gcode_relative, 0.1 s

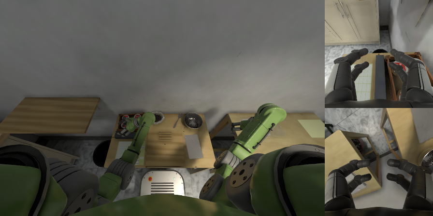R 367 -494 189, 0 0 -100, 43 90 1, 34, tips 18 -25 131, 18 25 131, -18 25 130, -18 -25 130. L 423 293 150, -3 85 -53, 100 -2 -8, 50, tips 18 33 147, 18 -32 147, -18 -33 147, -18 34 147. Base. Head 0 55. Camera 105 -2 858, 57 0 -82, 0 -100 0

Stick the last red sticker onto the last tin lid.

T1 G91 G1 X0.0 Y0.0 Z0.0 A0.0 B0.0 C0.0 S34.2
T2 G91 G1 X-18.5 Y-5.3 Z7.5 A0.0 B0.0 C0.0 S50.0
